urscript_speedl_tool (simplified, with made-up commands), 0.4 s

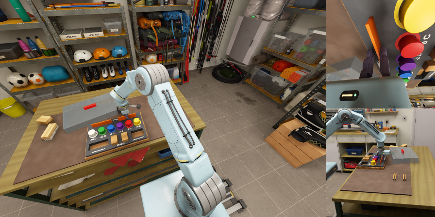R -244 614 531, 0 100 0, 34 0 -94, 15. Base. Camera 672, 0 71 70, 100 0 0

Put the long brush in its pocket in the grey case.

speedl(in_tool([-0.001, 0.012, -0.015, 0.00, 0.00, 0.00]), a=5)
rq_move(202)
set_base([0.000, 0.000, 0.000])
